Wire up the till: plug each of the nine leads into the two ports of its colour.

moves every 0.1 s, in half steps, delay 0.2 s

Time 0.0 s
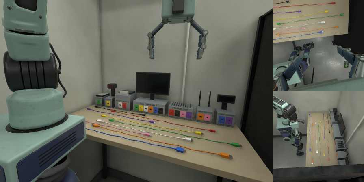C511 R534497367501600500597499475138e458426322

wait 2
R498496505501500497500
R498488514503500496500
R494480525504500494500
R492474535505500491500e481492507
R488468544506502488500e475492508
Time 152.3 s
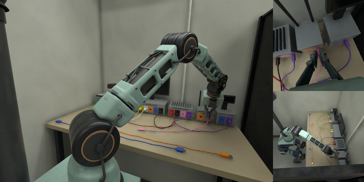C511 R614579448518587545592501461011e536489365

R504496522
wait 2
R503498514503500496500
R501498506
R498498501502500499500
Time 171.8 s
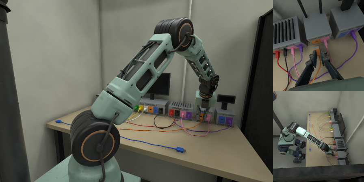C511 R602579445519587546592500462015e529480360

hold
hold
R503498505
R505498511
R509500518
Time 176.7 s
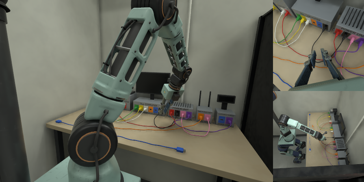C511 R541569443481587546593500538023e512466346

R399500489499454503500
R399500489501454502500
R396500488500454500500
R394502487500454500500
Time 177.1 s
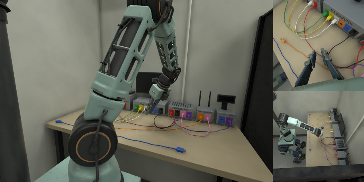C511 R519569441467587537574500567023e509464346

R393502490499456503500
R391502491499460503500
R387504488500460500500
R388510485500464500500
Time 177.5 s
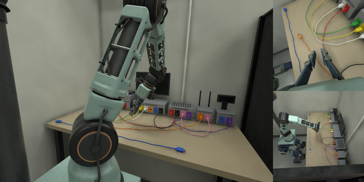C511 R496569438456587524547500588023e507464348

R392518488501468502500
R406524490499474503500
R427526491498480501500
R451520495500488500500
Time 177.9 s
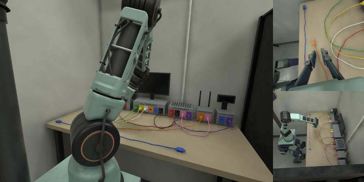C511 R471572436452587511522500598023e505464353

R471514496500494500500
R488506499
R497502499501500502500
hold
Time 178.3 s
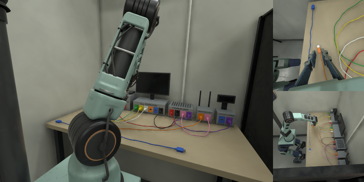C511 R460576434451587505511500599023e505466358

hold
R497510504500500500503
R493520503
R488532503
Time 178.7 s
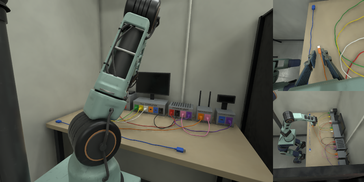C511 R459576434450586505511500599023e505466358

R488538503
R491536504
R495530503
R496520500
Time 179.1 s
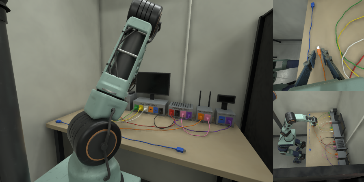C511 R457583435450586505511500599026e508469363

R497512499
R499506498
hold
hold
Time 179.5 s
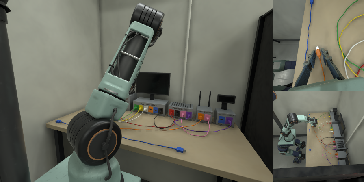C511 R456587435450586505511500599026e509471366

R502500499499502498474
R504498498
R504498500500500500500
R503498501
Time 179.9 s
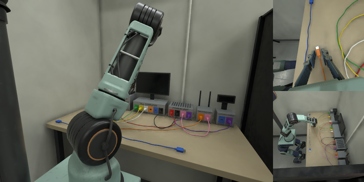C511 R456587435451587506512500599023e509470365

hold
hold
R500486500
R501470502500502500500
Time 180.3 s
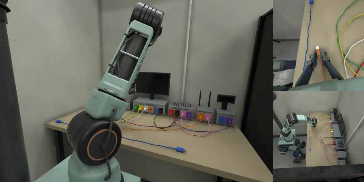C511 R457587435450587506512500599015e509470365

R509450505500510500500
R521436512500520500500
R543448524498532501500
R560468537498542501500
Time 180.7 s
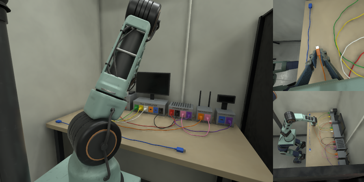C511 R458579436451587509517500599015e506467361

R569482542500550500500
R567488538502550499500
R562492537502552499500
R559494536500552500500
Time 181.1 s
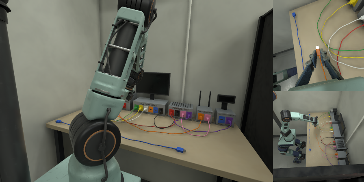C511 R471572443456587523547500588015e502463354

R558494532500552500500
R555496531502552499500
R557496530501552497500
R557498530499550498500
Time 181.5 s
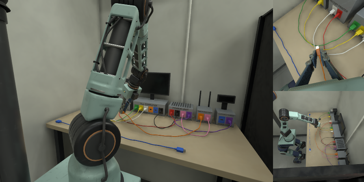C511 R484571451468586538577501564015e498462351

R555500531500550500500
R555500531502550499500
R557498530501550497500
R560498531499552498500
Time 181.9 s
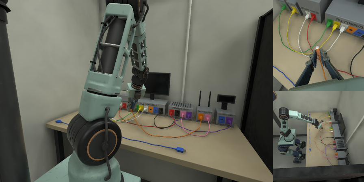C511 R496571457484587547595501530015e495461352

R564500536500552500500
R565504537502550499500
R567514541502550499500
R565524546499546498500
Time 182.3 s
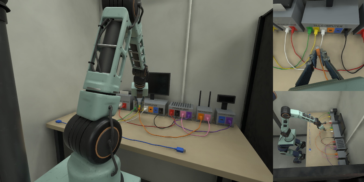C511 R509570465503587550600500493015e491462356

R553536545499534498500
R537540540502522499500
R524528531502512499500
R513512523
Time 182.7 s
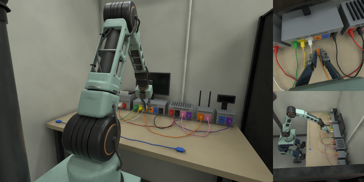C511 R522576474518587546594500465015e489466369

R505504511
R502502504
hold
hold
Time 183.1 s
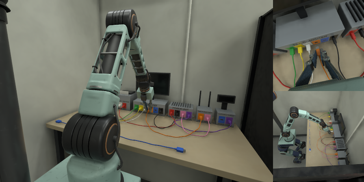C511 R524579478519587546592500462015e489470375

R503500505
R505500511
R507500519
R509500522
R509500522
